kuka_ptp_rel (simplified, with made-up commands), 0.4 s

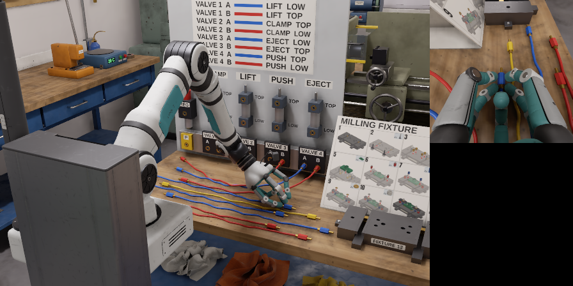R joints -2 51 97 118 -57 105, 601 -168 25, -2 -74 -67, -58 56 -60, 24, tips 0 -25 147, 23 -7 147, 9 11 147, 12 -17 93, -13 -4 146. Torso joints 716. Base. Camera -719 -663 799, 81 45 -38, 47 -88 -3

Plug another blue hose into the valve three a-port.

PTP_REL {A1 0.20, A2 1.79, A3 -2.73, A4 0.40, A5 -0.34, A6 -1.05}
GRIP(23.7)
